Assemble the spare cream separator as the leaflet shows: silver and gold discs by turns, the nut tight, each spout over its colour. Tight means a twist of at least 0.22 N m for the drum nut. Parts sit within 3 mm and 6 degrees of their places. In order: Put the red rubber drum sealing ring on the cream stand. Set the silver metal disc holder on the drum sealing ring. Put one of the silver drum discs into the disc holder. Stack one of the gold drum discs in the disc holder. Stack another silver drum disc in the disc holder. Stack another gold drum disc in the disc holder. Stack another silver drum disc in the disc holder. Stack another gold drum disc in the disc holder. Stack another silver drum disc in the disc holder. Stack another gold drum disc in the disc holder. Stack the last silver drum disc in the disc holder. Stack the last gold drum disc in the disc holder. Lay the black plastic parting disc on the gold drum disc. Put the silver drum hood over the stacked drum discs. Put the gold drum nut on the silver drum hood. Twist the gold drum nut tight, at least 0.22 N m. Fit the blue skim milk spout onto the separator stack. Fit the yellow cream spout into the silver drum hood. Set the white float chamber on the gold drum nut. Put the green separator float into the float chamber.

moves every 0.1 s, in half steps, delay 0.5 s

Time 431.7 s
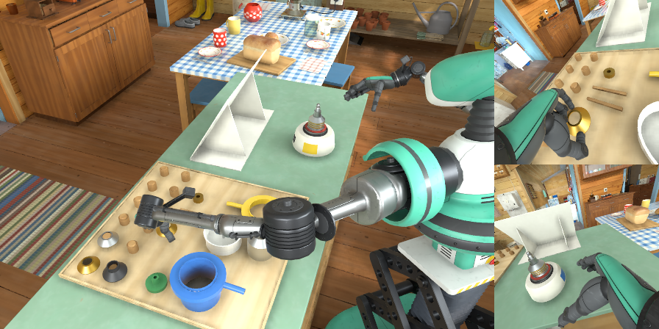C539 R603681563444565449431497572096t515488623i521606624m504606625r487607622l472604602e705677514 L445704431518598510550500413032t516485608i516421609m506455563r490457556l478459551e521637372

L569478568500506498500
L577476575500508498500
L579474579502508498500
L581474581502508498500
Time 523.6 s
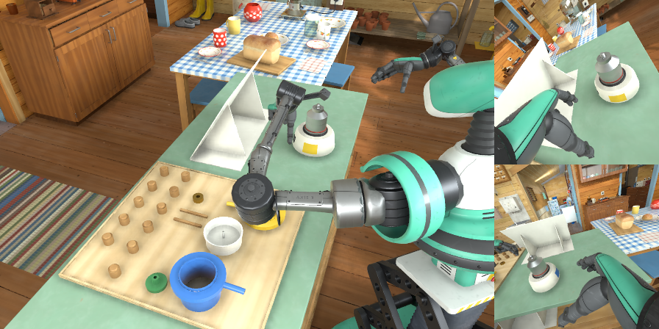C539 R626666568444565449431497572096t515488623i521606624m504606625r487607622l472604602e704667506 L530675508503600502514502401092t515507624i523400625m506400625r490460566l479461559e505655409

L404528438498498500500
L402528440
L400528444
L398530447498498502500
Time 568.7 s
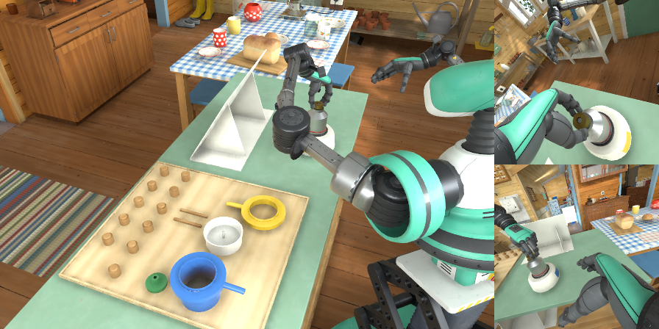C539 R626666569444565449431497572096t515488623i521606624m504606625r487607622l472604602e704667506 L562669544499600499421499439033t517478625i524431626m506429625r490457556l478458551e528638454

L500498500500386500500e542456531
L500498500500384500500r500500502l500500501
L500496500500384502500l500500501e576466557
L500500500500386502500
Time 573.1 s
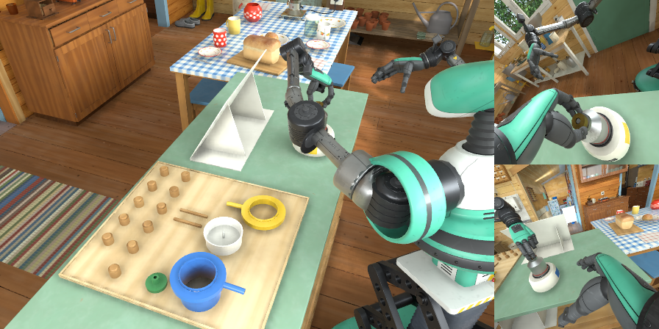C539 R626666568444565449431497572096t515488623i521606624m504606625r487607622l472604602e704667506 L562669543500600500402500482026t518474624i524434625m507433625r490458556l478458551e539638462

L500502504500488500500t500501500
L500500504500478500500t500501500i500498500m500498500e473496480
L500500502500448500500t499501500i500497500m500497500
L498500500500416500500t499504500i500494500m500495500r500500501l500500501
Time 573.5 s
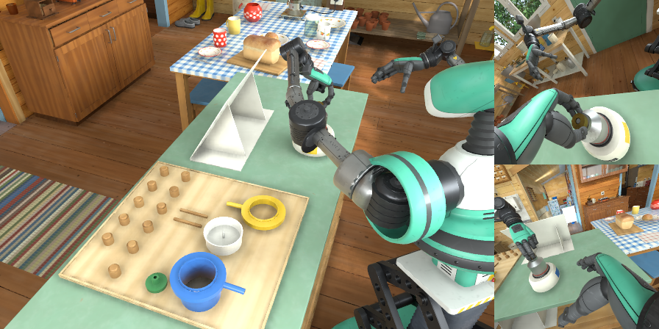C539 R626666568444565449431497572096t515488623i521606624m504606625r487607622l472604602e704667506 L562669543500600499402500482026t518474624i524434625m507433625r490457556l478458551e540638462

L498500498500398500500t498504500m500495500r500500503l500502503
L500498498500392500500t498503500r500501504l501503504e448472439
L502498498502392500500t498501500r500501507l501501503
L502498498502396500500r500501505l500500502
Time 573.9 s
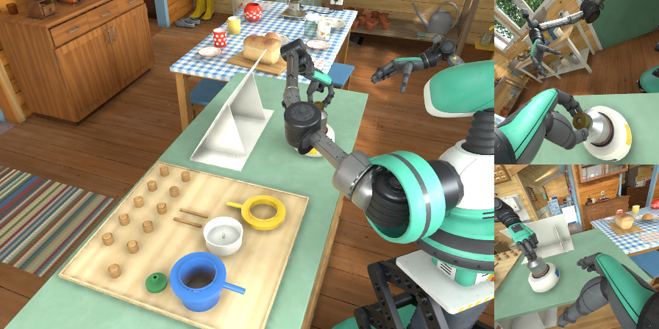C539 R626666569444565449431497572096t515488623i521606624m504606625r487607622l472604602e704667506 L562669544500600500405499470031t518478624i524432625m507431625r490458556l478458551e536638460

L502500500502396500500r500501504l500500502e505454492
L500498502502390500500r500500502
L500498500502386500500r500500502l500500502e540454529
L500498500500384502500
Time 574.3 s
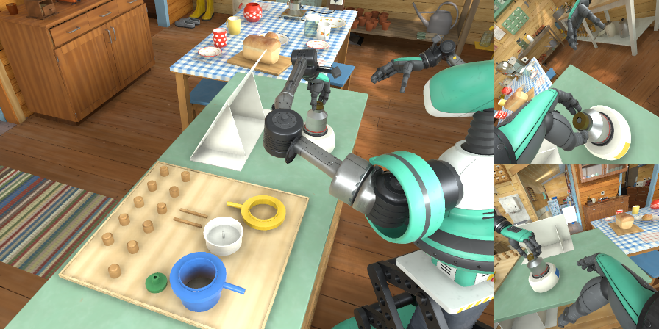C539 R626666568444565449431497572096t515488623i521606624m504606625r487607622l472604602e704667506 L562669544500600499448498415040t516481624i524426625m507426625r490459560l478460554e523636448

L500496500500386502500l500500502e574466557
L500498500500386502500
L500498500498384502500l501500501
L502498500498384502500e605506569
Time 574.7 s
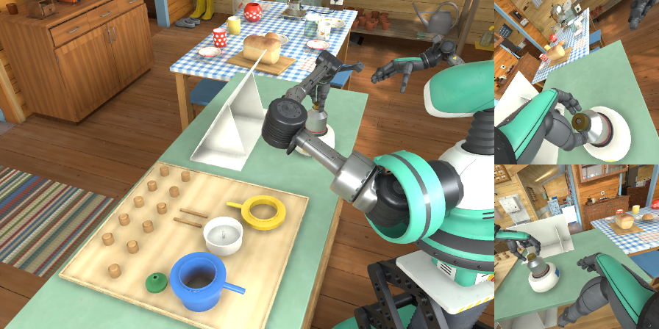C539 R626666568444565449431497572096t515488623i521606624m504606625r487607622l472604602e704667506 L562670544501600500521500402040t515481624i524426625m507426625r490460565l478460556e523627445

L502498498498390502500l501501501
L502498496498402502500
L502500496498414500500
L504502498498438500500
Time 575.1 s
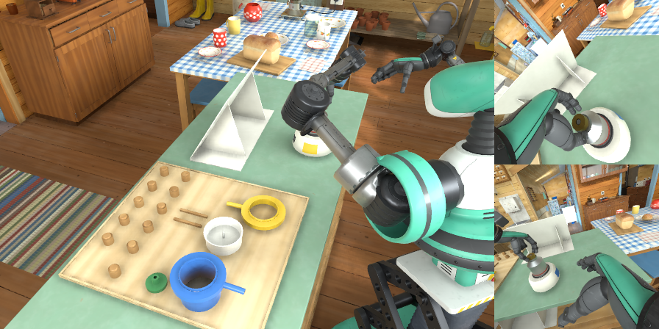C539 R626666568444565449431497572096t515488623i521606624m504606625r487607622l472604602e704667506 L562669544501600501585500447040t515481624i524426625m507426625r490460566l478460559e536621455

L504500498500470500500e547510513
hold
L498498498500500500500
hold
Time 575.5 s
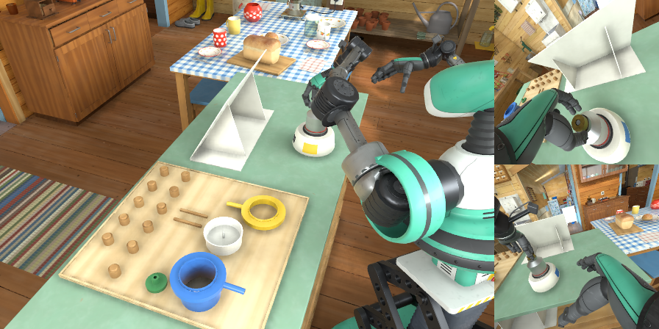C539 R626666568444565449431497572096t515488623i521606624m504606625r487607622l472604602e704667506 L562669544500600501598500518040t515481624i524426625m507426625r490460566l479461559e556624467

hold
hold
Lt500494500i500506500m500506500
L498498498500504500500t500488500i500512500m500511500
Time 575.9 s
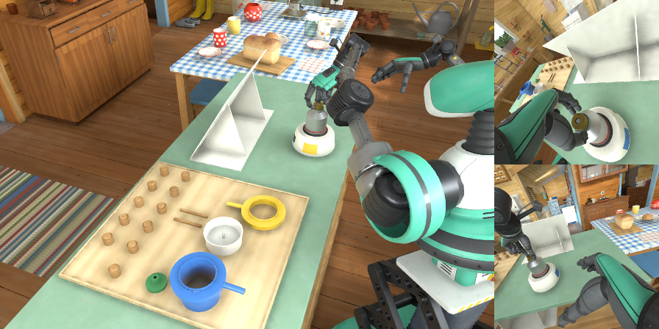C539 R626666568444565449431497572096t515488623i521606624m504606625r487607622l472604602e704667506 L562669544500600501592500538040t515481624i524426625m507426625r490460566l479461560e567627470

L498498498500516500500t500488500m500511500
L500500500500534500500t500497499i499500499m499500499
L500500500500562500500t501485495i498503498m499504497r500500498l500499498
L500500500500588500500t502474491i498509497m499510495r500500497l500500497
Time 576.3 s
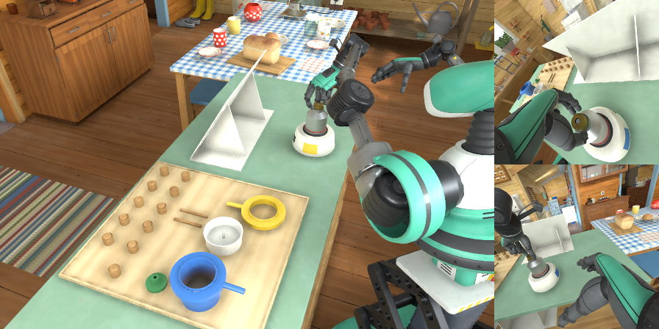C539 R626666568444565449431497572096t515488623i521606624m504606625r487607622l472604602e704667506 L562670544500600501593500538040t515481624i524426625m507426625r490460566l479461560e567628470

L498500498500604500500t501471489i498513496m500513495l501500497
L496500498500612498500t501470489i499515496m500515495r500500497l501499498
L496500498498614498500r500500497l501499498
L496500500500612500500t500470489l500500498
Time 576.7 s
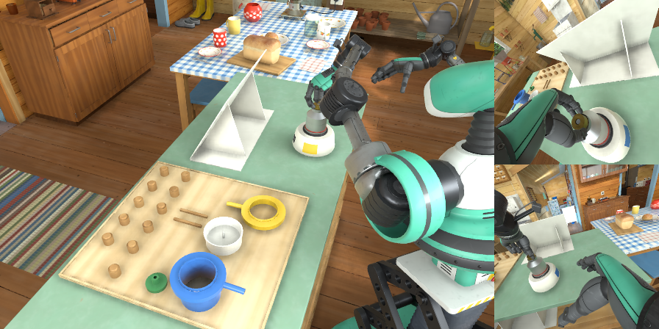C539 R626666568444565449431497572096t515488623i521606624m504606625r487607622l472604602e704667506 L562669544500600501596500527028t516476625i524434626m507432626r490460566l479461560e562625469

L496500500500578500500r500500497l500500498
L496500500500534500500t499469488i498512496l500500498
L496500500500508500500
Lt498470489m500512495r500499498l500499498
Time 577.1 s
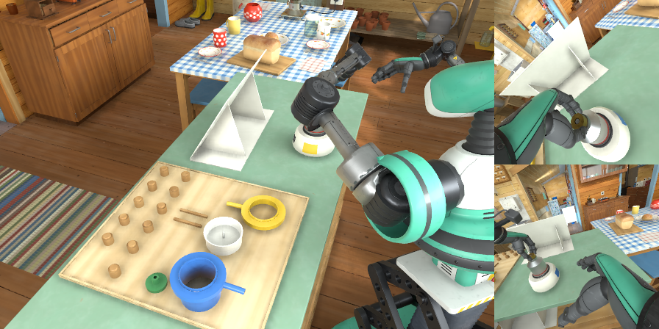C539 R626666568444565449431497572096t515488623i521606624m504606625r487607622l472604602e704667506 L562670544501600500587500450025t517474624i524435625m506433624r490460562l479460556e542621459

hold
L494500500500500498500t498472490i497511496r500499498
L494500500500518498500
L494500500500538500500
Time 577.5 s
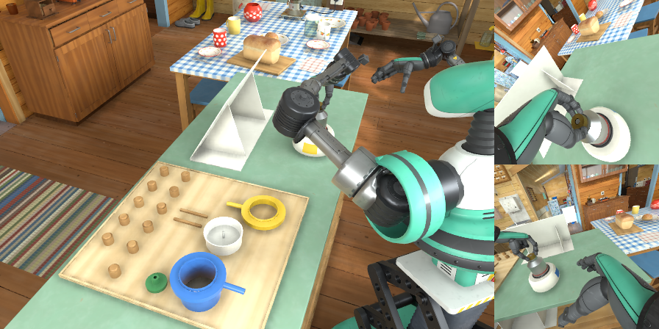C539 R626666568444565449431497572096t515488623i521606624m504606625r487607622l472604602e704667506 L562669544500600500556500417024t517474624i525436625m506433625r490460559l479460553e530623451

L494500500500534500500r499499499l500499499
L492500501500516500500
hold
hold
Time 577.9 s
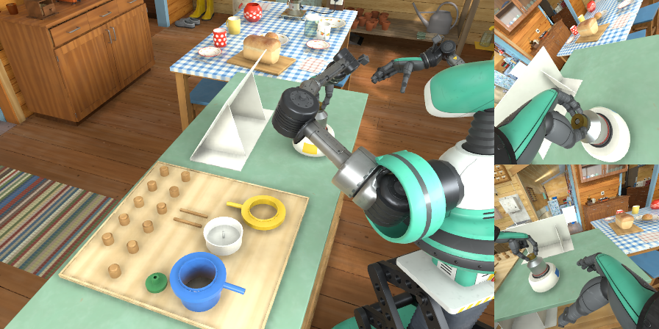C539 R626666568444565449431497572096t515488623i521606624m504606625r487607622l472604602e704667506 L563669544501600500555500416025t516474624i524435625m507433625r490459557l478459552e529623451

L494500500500514500500
L494500500500528500500
L492500503500522500500
hold
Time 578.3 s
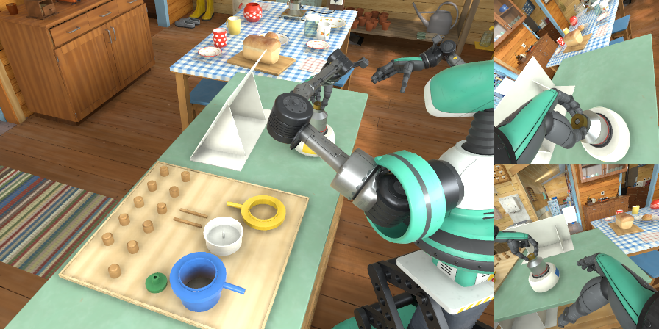C539 R626666568444565449431497572096t515488623i521606624m504606625r487607622l472604602e704667506 L563669544501600500538500407025t516474624i524435625m507433625r490458556l478458551e526625448

L492500503500502500500
Lt498471489r500499499e500492496
hold
L492500503500498500500
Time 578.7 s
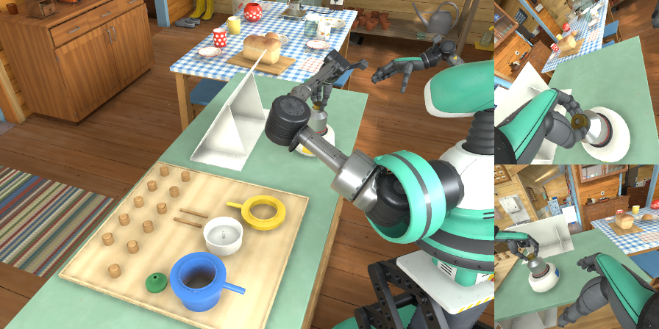C539 R626666568444565449431497572096t515488623i521606624m504606625r487607622l472604602e704667506 L563669544500600500526500403025t516474624i524435625m507433625r490458556l478458551e525626447

L492500503500500500500
L492500503500514500500
L492500503500526500500
L492500503500520500500
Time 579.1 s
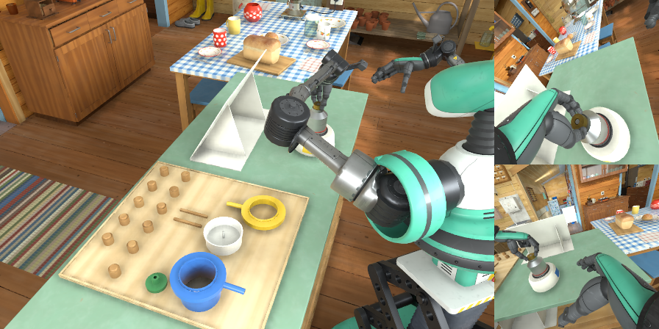C539 R626666568444565449431497572096t515488623i521606624m504606625r487607622l472604602e704667506 L563669544500600500524500403025t516474624i524435625m507433625r490458556l478458551e524626446

L492500503500508500500
hold
hold
L494500502500514500500
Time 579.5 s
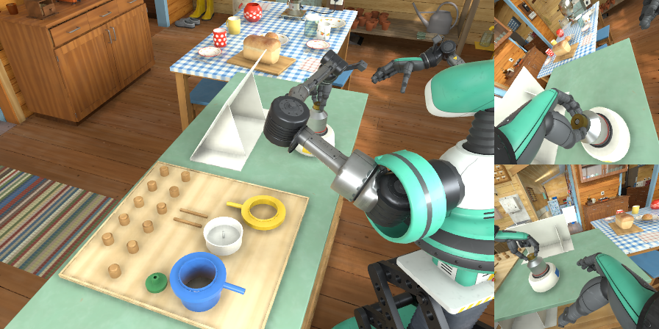C539 R626666568444565449431497572096t515488623i521606624m504606625r487607622l472604602e704667506 L563669544500600500517500402025t516474624i523435625m507433625r490457556l478458551e524626446

L498500500500528500500
L498500500500522500500
hold
L496500502
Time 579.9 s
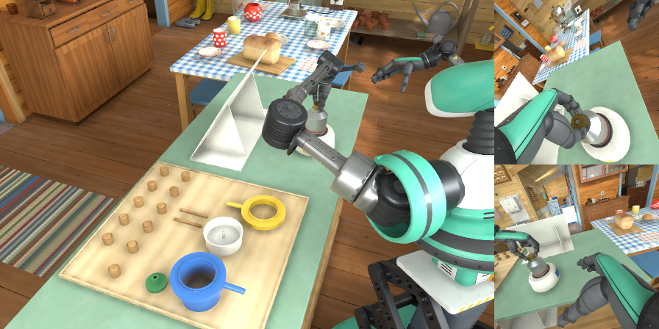C539 R626666568444565449431497572096t515488623i521606624m504606625r487607622l472604602e704667506 L563669544500600500511500401025t516474624i523435625m507433625r490457556l478458551e523627445

hold
L496500502500502500500
L496500502500516500500
L496500502500528498500
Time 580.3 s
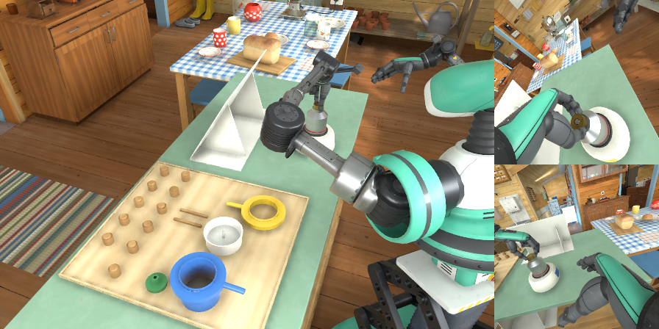C539 R626666568444565449431497572096t515488623i521606624m504606625r487607622l472604602e704667506 L563669544500600500497500400025t515474624i523435625m507433625r490457556l478458551e522629444

L496500502500522498500
Lt500470489i499511497m499514495
hold
hold
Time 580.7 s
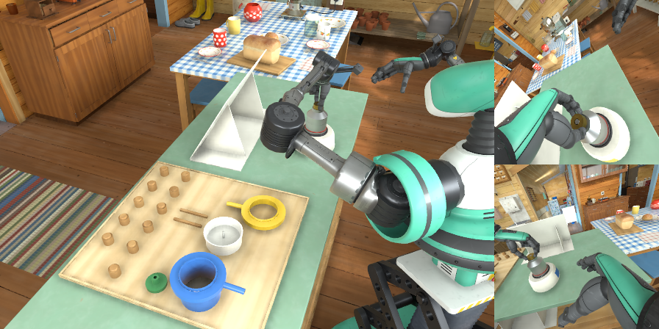C539 R626666568444565449431497572096t515488623i521606624m504606625r487607622l472604602e704667506 L563669544500600500497500400025t514474624i523435625m507433625r490457556l478458551e521629444

L496500504498516500500
L496500504498528500500t500471489i498509497
L496500504500522500500
Lt500472490
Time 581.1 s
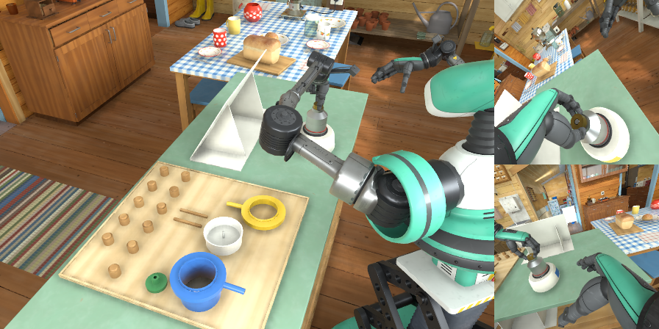C539 R626666568444565449431497572096t515488623i521606624m504606625r487607622l472604602e704667506 L563669543501600500483500401025t514474624i524436625m506433625r490457556l478458551e521631444

hold
L496500504500500500500
L496500504500502500500
L496500504500516500500
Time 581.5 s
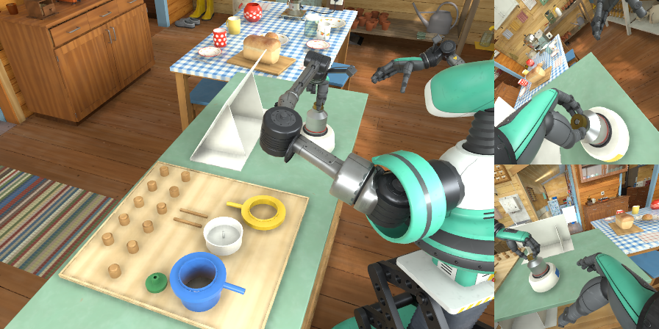C539 R626666568444565449431497572096t515488623i521606624m504606625r487607622l472604602e704667506 L563669543501600500471500404024t514474624i524436625m506433625r490457556l478458551e521632444

L496500504500528500500
L498500504500522500500e505502508
hold
hold
hold
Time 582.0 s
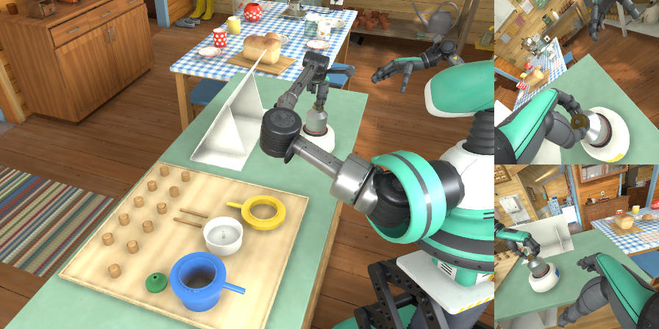C539 R626666568444565449431497572096t515488623i521606624m504606625r487607622l472604602e704667506 L563669543500600500469500405024t514474624i524436625m506433625r490457556l478458551e521633444

L498500504500524500500
L498500502500542500500
L498500504500534498500
hold
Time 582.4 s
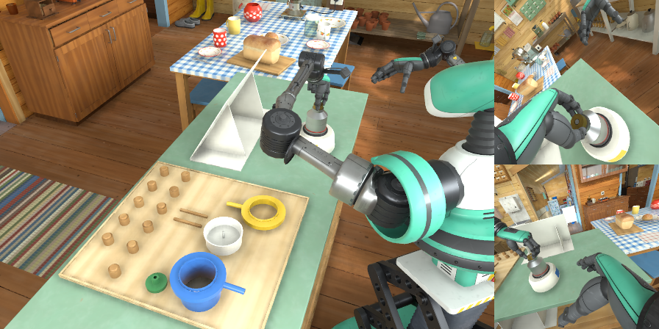C539 R626666568444565449431497572096t515488623i521606624m504606625r487607622l472604602e704667506 L563669543500600500457500410024t515474624i524436625m506433625r490457556l478458551e521634445

L500500504498504500500
hold
hold
L500500502500520500500
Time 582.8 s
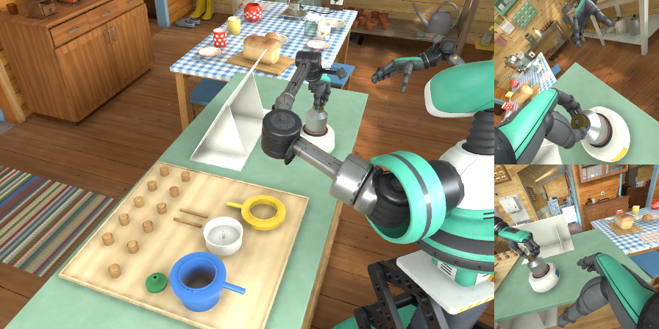C539 R626666568444565449431497572096t515488623i521606624m504606625r487607622l472604602e704667506 L563669543500600500444500417024t515474624i524436625m506433625r490457556l478458551e521635446

L500500502500536500500
L500500502500530498500
hold
hold
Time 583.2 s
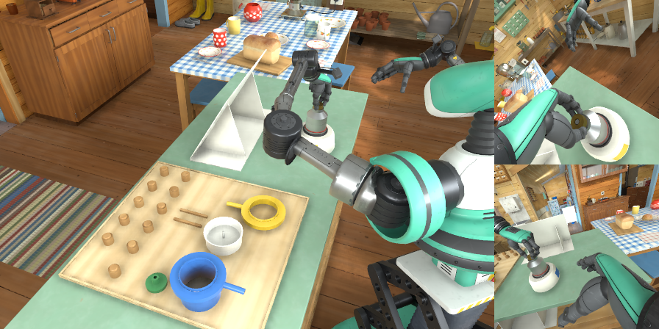C539 R626666568444565449431497572096t515488623i521606624m504606625r487607622l472604602e704667506 L563669543500600499439500421024t516474624i524436625m506433625r490457556l478458551e522636447

hold
L502500502500520500500t496472490m500512495
L502500502500536500500
L502500502500530500500
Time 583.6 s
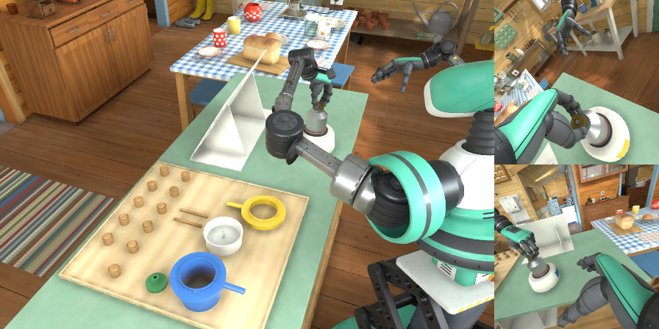C539 R626666568444565449431497572096t515488623i521606624m504606625r487607622l472604602e704667506 L563669543500600500427500432024t517474624i524436625m506434625r490457556l478458551e524638449

hold
L502500502
Lt494472489
L502500502498504500500
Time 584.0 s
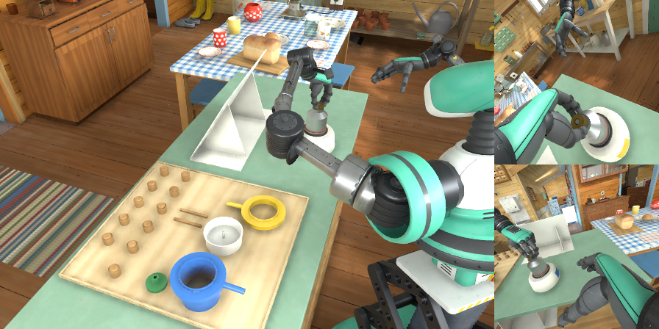C539 R626666568444565449431497572096t515488623i521606624m504606625r487607622l472604602e704667506 L563669543500600500423500436024t517474624i524436625m506433625r490457556l478458551e525638450

L502500502498516500500
L502500504500526500500
L502500504500520498500t493471489m500513495
hold
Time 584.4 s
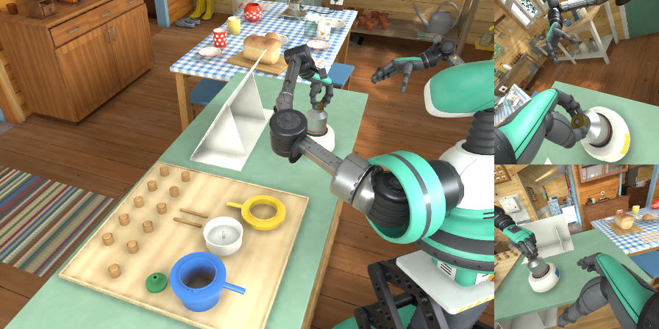C539 R626666568444565449431497572096t515488623i521606624m504606625r487607622l472604602e704667506 L563669543500600500416500446024t518474624i524436625m506434625r490457556l478458551e527639453

L502500502500504500500
hold
Lt491471489
L502500504500504500500
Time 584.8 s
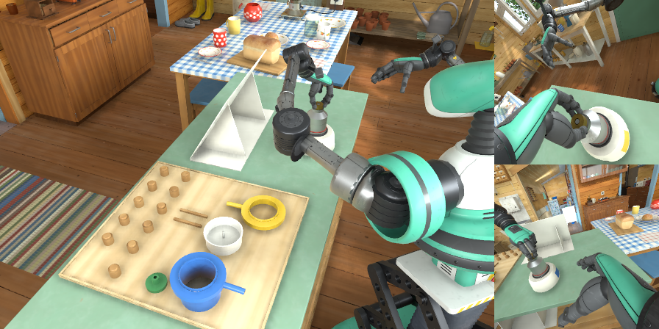C539 R626666568444565449431497572096t515488623i521606624m504606625r487607622l472604602e704667506 L562669543500600500411500455024t518473624i524436625m505434624r490457556l478458551e529639455

L502500502500514500500
L502500502498524500500e525492518
L504500502498522498500t489472488
hold
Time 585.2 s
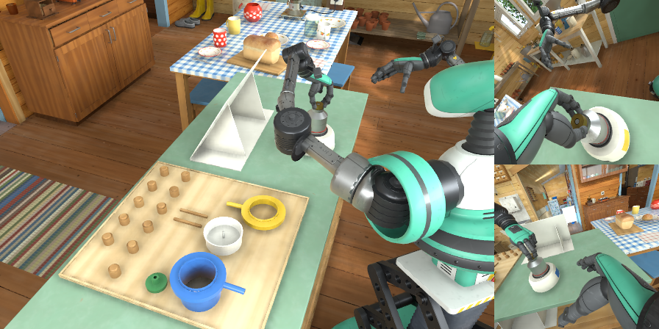C539 R626666568444565449431497572096t515488623i521606624m504606625r487607622l472604602e704667506 L562669543500600500410500457024t518473624i524436625m505434624r490457556l478458551e530639455

L502500502500504500500
hold
L502500504500504500500t488472488m501514494
L502500504500516500500
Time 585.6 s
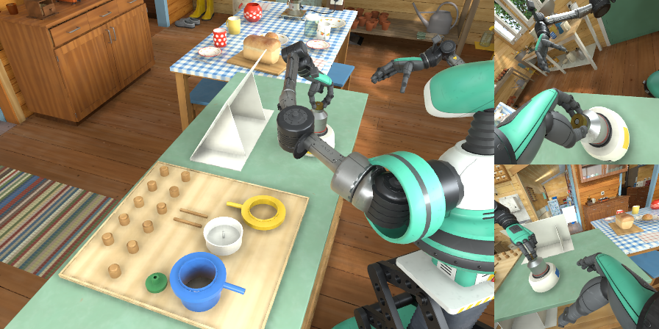C539 R626666568444565449431497572096t515488623i521606624m504606625r487607622l472604602e704667506 L562669543500600499406500466023t518473624i524436625m505433625r490457556l478458551e532639457

L502500502500526500500
L504500502500522500500
hold
hold
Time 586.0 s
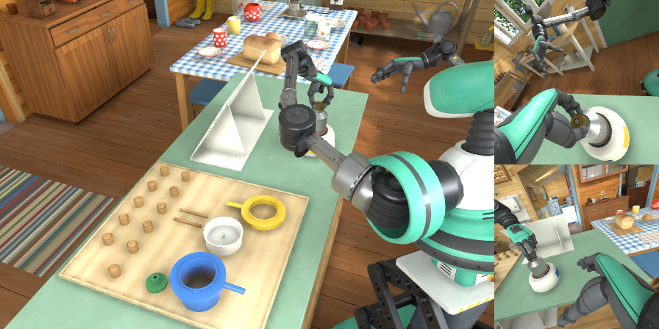C539 R626666568444565449431497572096t515488623i521606624m504606625r487607622l472604602e704667506 L562669543500600500405500468023t518473624i524436625m505433625r490457556l478458551e533639458

Lt495478493i499507498m501511496
Lt496493498i500502499m501504499
Lt500501500i500499500m500499500
L502500502t499501500
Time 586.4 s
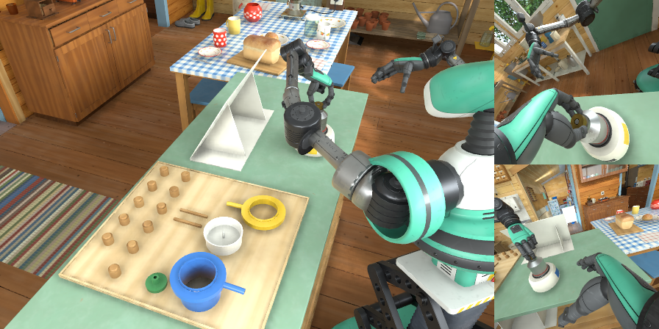C539 R626666568444565449431497572096t515488623i521606624m504606625r487607622l472604602e704667506 L562669543500600500402500478023t518473624i524436625m505433625r490457556l478458551e536638460

Lt498501500i500498500m500498500
Lt498501500i500497500m500497500
Lt497505499i500494500m500494500r500501501l500501501
Lt495506500i500493501r500501502
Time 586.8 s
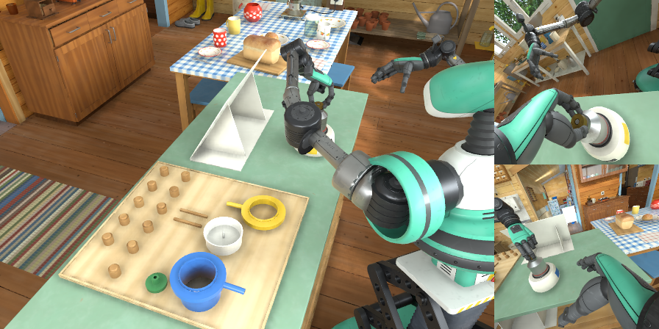C539 R626666568444565449431497572096t515488623i521606624m504606625r487607622l472604602e704667506 L562669543500600500402500479025t520474624i524435624m505433625r490457556l478458551e537638461

Lt494505500m501497501r500500505l501502505
Lt497502500r500501504l501501504
Lt499499500i500499500m501500500r500501507l501501506
hold
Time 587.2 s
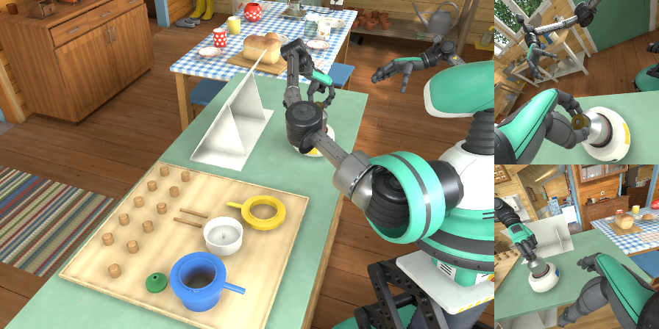C539 R626666568444565449431497572096t515488623i521606624m504606625r487607622l472604602e704667506 L563669543500600500402500480029t520477624i524433624m505431625r490457556l478458551e537638461

L500496498r500501504l501501503
L500480500r500500502l500500502
L496464494l500500501
L480468465500498500500
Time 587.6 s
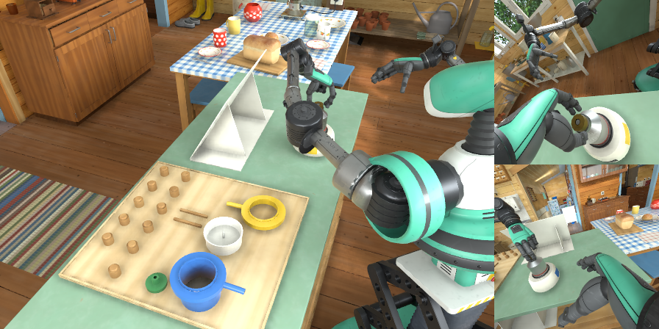C539 R626666568444565449431497572096t515488623i521606624m504606625r487607622l472604602e704667506 L563669543500600500402500480041t515482624i524427625m506426626r490459561l478460555e538638461

L459484429
L444500404500496500500e398512407
L441506398500496498500
L441508396498496498500
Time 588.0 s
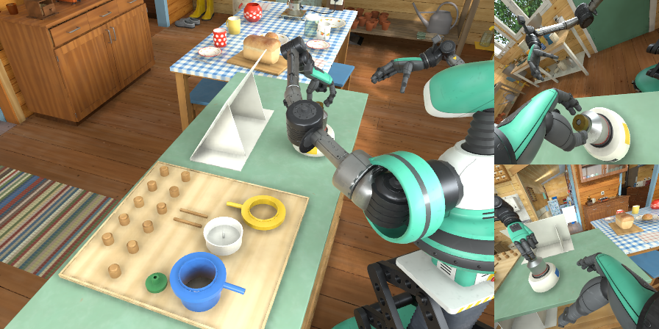C539 R626666568444565449431497572096t515488623i521606624m504606625r487607622l472604602e704667506 L562668543500600500402500480040t515481624i524426625m506426625r490460565l479461559e538638461

L443508396498496498500
L443510396498494500500
L441508396e457510395
L441510396498496498500e467506394
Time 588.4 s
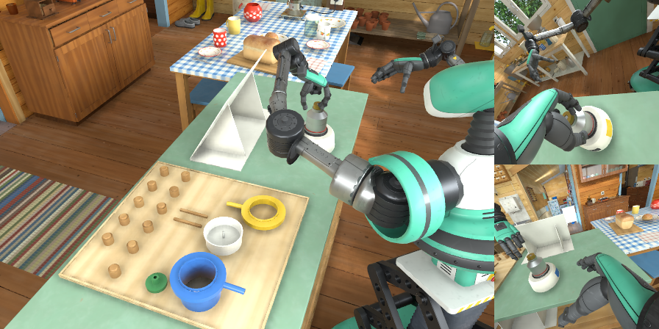C539 R626666568444565449431497572096t515488623i521606624m504606625r487607622l472604602e704667506 L554665529499600500402499478040t515481624i524426625m506426625r490460566l479461559e525638450

L441508396498496498500
L441510396498496498500
L441508396498496500500
L441508396498494500500
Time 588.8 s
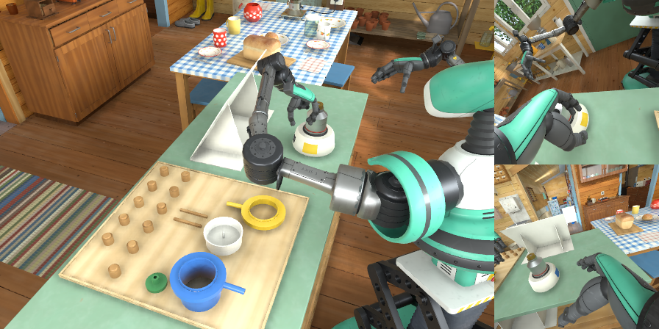C539 R626666568444565449431497572096t515488623i521606624m504606625r487607622l472604602e704667506 L542666508499600501403499475040t515481624i524426625m506426625r490460566l479461559e510642429

L441508396
L441510396498496498500
L441510396498496498500
L441510396498496500500
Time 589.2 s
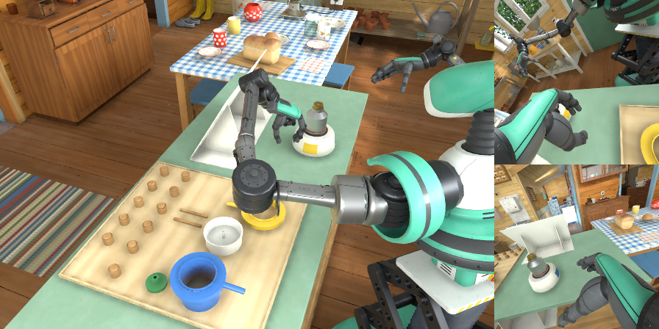C539 R626666568444565449431497572096t515488623i521606624m504606625r487607622l472604602e704667506 L530668487500600501404500472040t515481624i524426625m506426625r490460566l479461559e505643407

L441508396498496500500
L441508396498496500500
L441508398498494500500e534504432
L441510398e532506442
